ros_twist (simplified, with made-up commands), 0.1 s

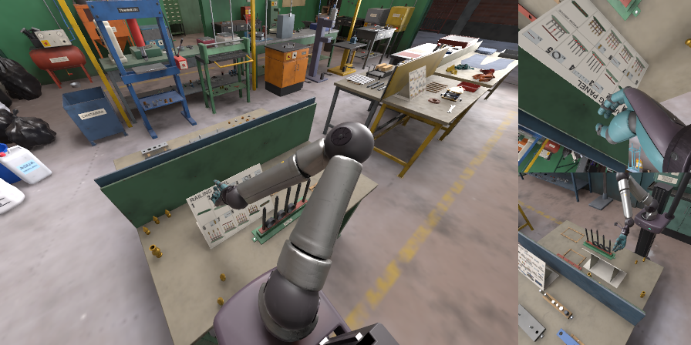R 559 -8 358, 99 14 -7, -7 -1 -100, 17, tips 15 31 124, 24 63 125, 6 63 125, -10 40 66, -22 39 59. Base. Head -31 45. Camera 12 111 965, 61 -37 -71, -52 -86 0

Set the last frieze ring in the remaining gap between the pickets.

twist: {linear: {x: 0.002, y: 0.005, z: 0.021}, angular: {x: 0.12, y: 0.05, z: -0.08}}
gripper: {position: 0.017}
thumb: {thumb_x: 0.000, thumb_y: 0.000, thumb_z: 0.000}
index: {index_x: 0.000, index_y: 0.000, index_z: 0.000}
middle: {middle_x: 0.000, middle_y: 0.000, middle_z: 0.000}
ring: {ring_x: 0.000, ring_y: 0.000, ring_z: 0.000}
little: {little_x: 0.000, little_y: 0.000, little_z: 0.000}
cmd_vel: {linear: {x: 0.000, y: 0.000}, angular: {z: 0.00}}
head: {pan: 0.00, tilt: 0.00}
